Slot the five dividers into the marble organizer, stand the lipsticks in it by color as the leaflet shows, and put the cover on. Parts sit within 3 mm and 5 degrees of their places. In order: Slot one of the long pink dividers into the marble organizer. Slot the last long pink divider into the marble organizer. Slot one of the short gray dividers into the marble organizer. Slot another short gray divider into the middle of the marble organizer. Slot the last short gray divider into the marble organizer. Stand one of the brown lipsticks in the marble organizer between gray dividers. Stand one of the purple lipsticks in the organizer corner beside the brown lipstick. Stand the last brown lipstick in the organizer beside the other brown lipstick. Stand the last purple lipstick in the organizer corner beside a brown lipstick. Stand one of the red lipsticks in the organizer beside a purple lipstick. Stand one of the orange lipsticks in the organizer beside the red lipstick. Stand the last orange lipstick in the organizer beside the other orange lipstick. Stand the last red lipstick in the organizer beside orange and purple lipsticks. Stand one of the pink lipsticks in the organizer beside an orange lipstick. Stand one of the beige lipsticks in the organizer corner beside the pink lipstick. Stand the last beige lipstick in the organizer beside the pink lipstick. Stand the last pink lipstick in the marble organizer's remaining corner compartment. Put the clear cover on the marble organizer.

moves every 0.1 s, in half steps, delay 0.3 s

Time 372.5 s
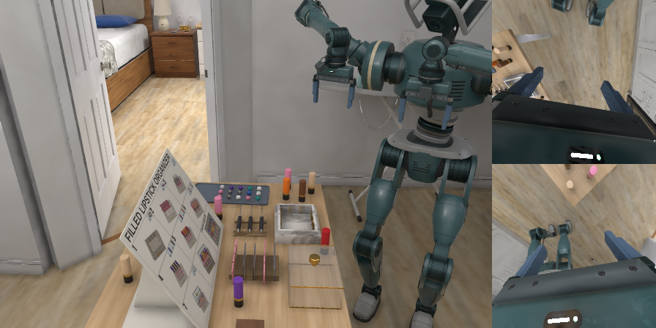C526 R571612584501600500416501554110e559546658 L628611536500600500585500447110e693569499

hold
B501501498
B504504492
B508508483
B512512475
B516516467
B520519460
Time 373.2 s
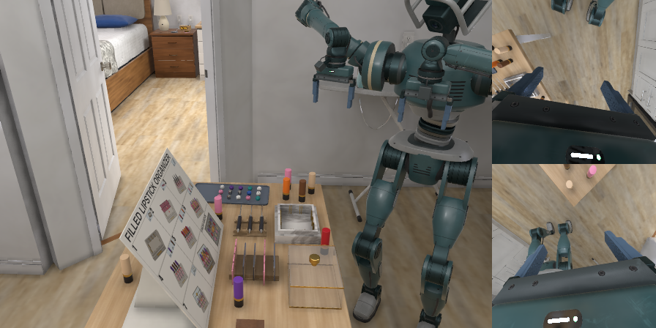C526 R571612585501600499416501555110e559546658 L627611535500600499584500445110e692569498

B523522453
B527525446
B530528440
B532530435
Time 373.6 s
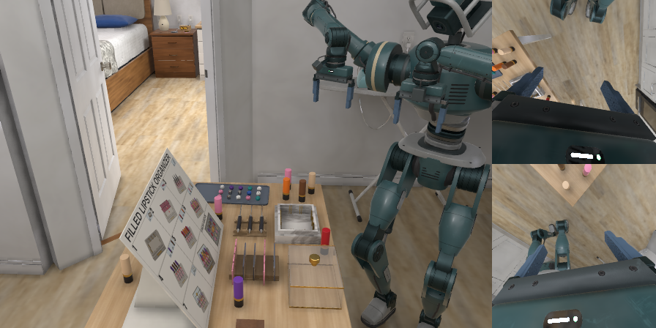C526 R571612585501600499423501564110e566546660 L621611530499600500578500437110e683569488

B534532432
B536533428
B538534425
B539535423
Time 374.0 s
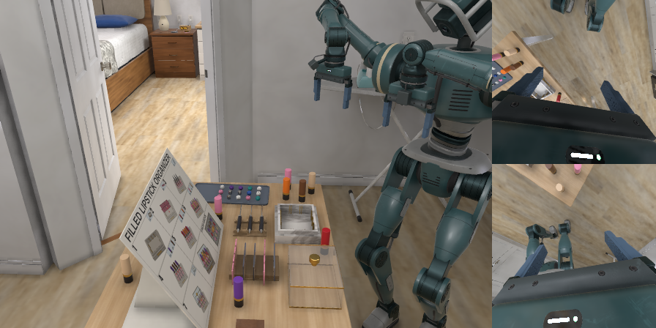C526 R570612587501600499436501577110e579546661 L610611523499600500564500424110e663569471

B540535422
B540535422
B539535423
B537534425
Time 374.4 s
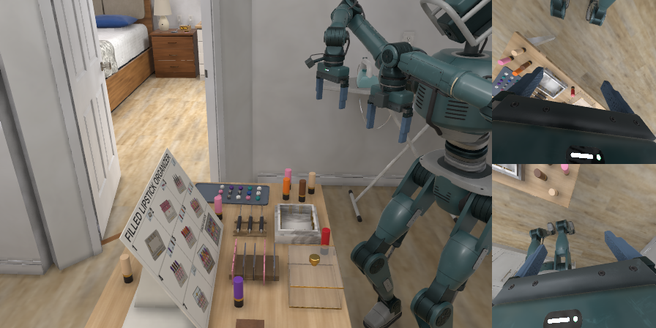C526 R570612588500600499455501589110e595546659 L594611517499600500545500411110e635569454

B536533427
B535532431
B532530435
B529527441
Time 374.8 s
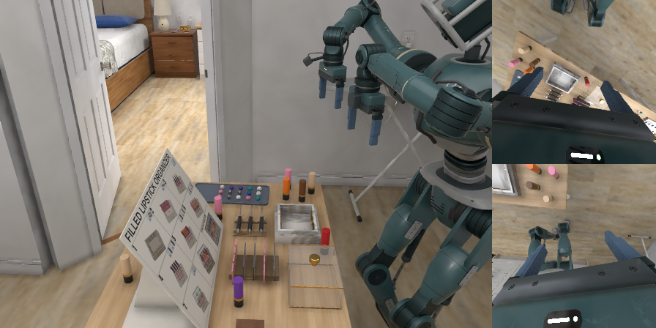C526 R570612590500600499477501597110e611546653 L577611516499600500523500403110e602569445

B527525446
B523522453
B520519460
B516516467
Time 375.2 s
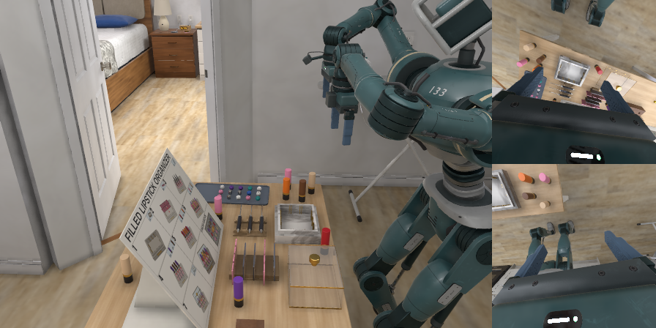C526 R570612592500600499496501600110e623546645 L563611517499600500505500400110e573569443

B512512475
B508508483
B504504491
hold
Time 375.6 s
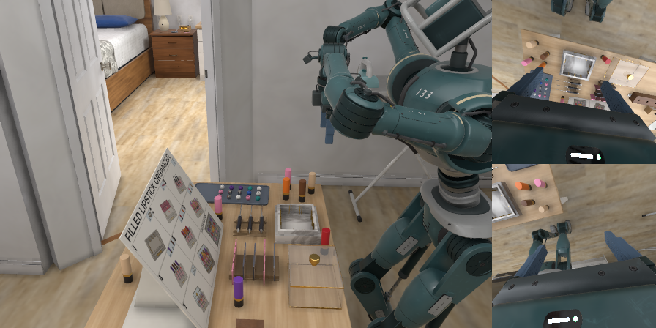C526 R571612592500600499507501600110e629546639 L555611519500600500494500400110e554569445

hold
hold
hold
L499502497500498500460
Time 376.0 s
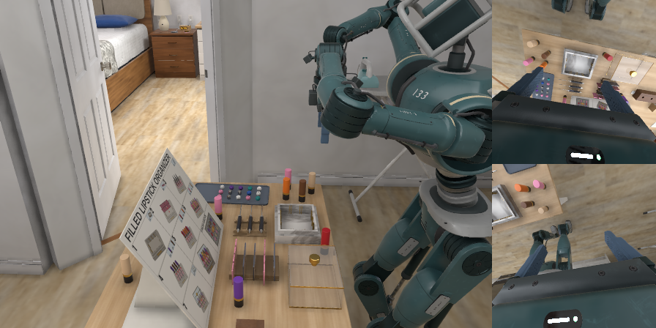C526 R571612593500600499510501600110e631546637 L553611520499600500491500400110e549569446

L491512485500494500460
L477526471500486500460
L460546449500468500460
L448562431500452500460
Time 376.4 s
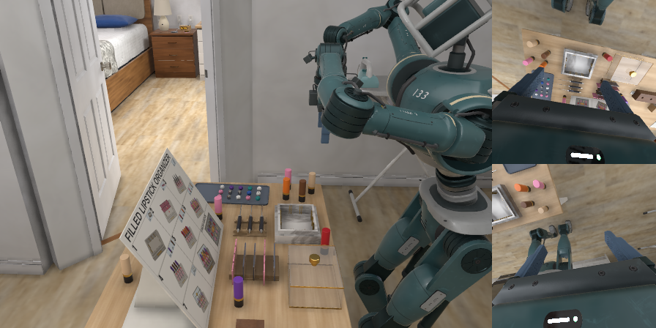C526 R571612593500600499510501600110e631546637 L553611520499600500492500400103e550569446

L441570422500440500460
L440570419500432500460
L442570420500426500460
L443568423500424500465
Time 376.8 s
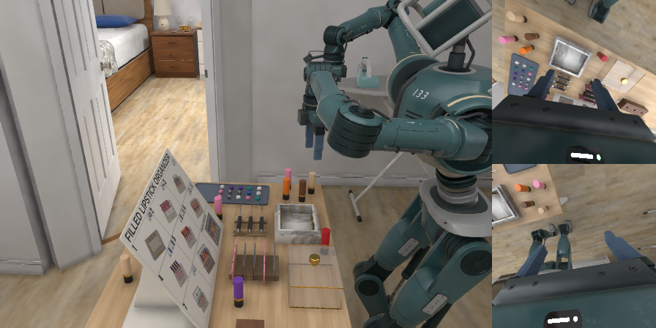C526 R571612593500600499510501600110e631546637 L543622508500600500519500402067e551575435

L441568424498422499500
L441568422498424499500e522526462
L441568422499426502500e523522464
L441570422499430502500
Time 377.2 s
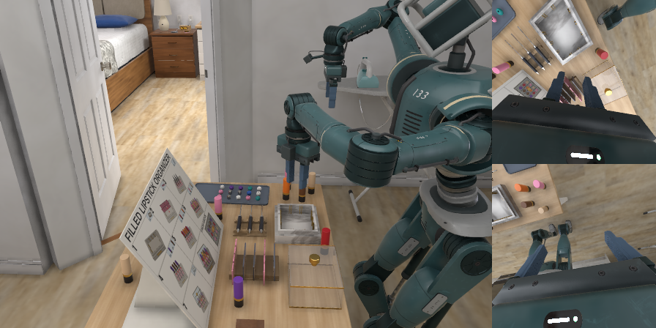C526 R571612593500600499510501600110e631546637 L532636493500600501563501422035e556584421

L443574423500440500500
L447572430500450500500
L460560449499468502500
L479544472499486502500
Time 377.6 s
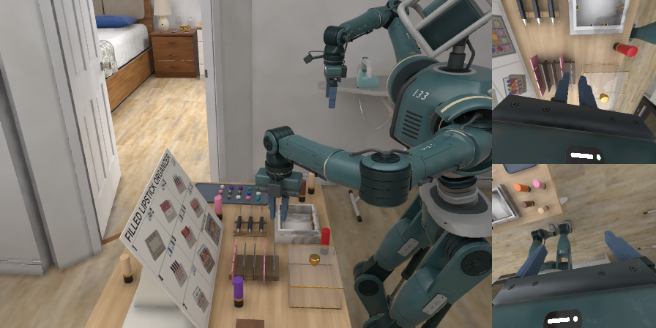C526 R571612593500600499510501600110e631546637 L517653473500600500597500474018e561590413

L492524488
hold
L500500500500500500500
hold
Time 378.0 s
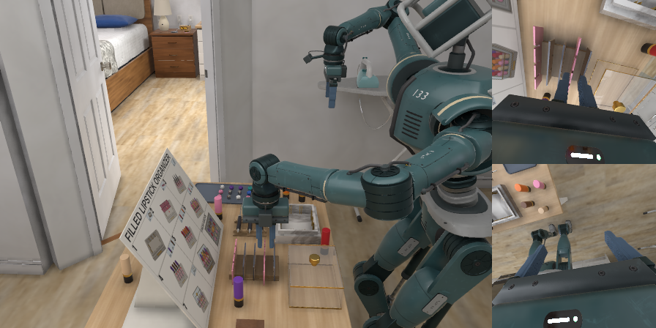C526 R571612593500600499510501600110e631546637 L510665464500600500600500494018e562595411

hold
L498512504
L496526505499500502500
L497540503
L497544501499500502495
L500538500
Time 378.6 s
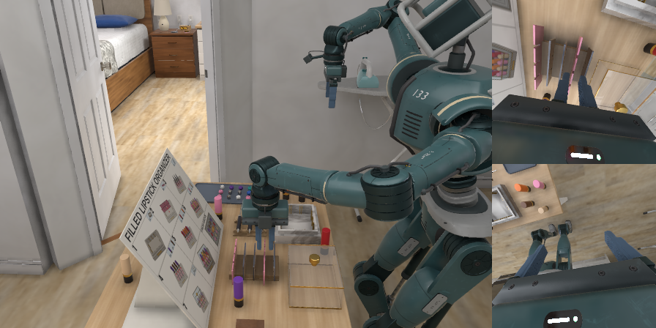C526 R571612593500600499510501600110e631546637 L510666464500600500600500494018e562596412

L500526500
L500514500
hold
hold
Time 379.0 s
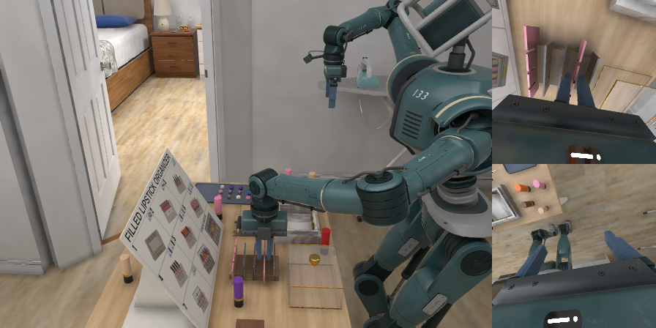C526 R571612593500600499510501600110e631546637 L509675464499600499600501494013e562600413

L500498500500500500486
L500500500
hold
hold
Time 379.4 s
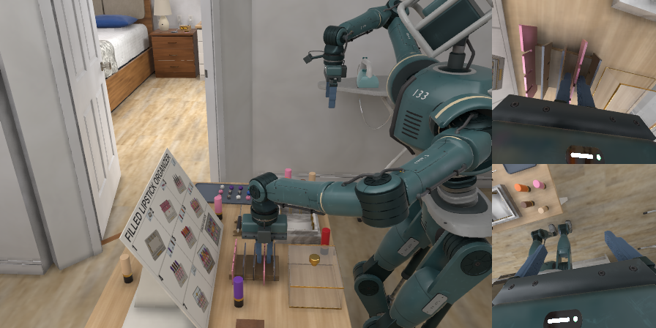C526 R571612593500600499510501600110e631546637 L509676464499600500600501494013e561601414

hold
hold
hold
hold
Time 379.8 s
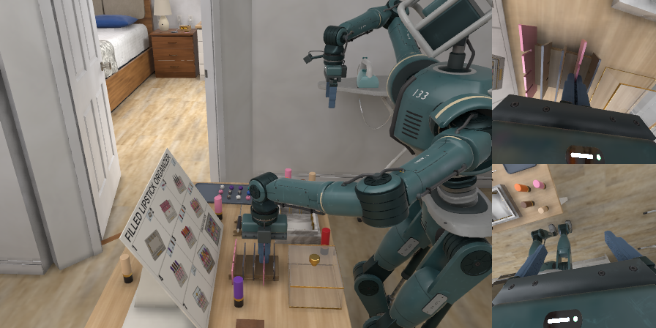C526 R571612593500600499510501600110e631546637 L509676464499600499600501494002e561601414

hold
L500484500
L499464502
L501436507
L507418516e500464496
